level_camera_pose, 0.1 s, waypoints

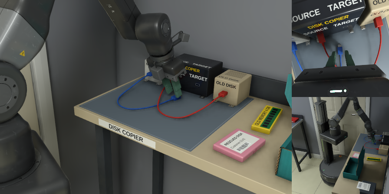R 86 422 964, 28 93 25, 66 0 -75, 29. Camera 454, 0 42 91, 100 0 0
R521606491528593525566500425029

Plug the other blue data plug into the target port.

R522608492529593524565500424029
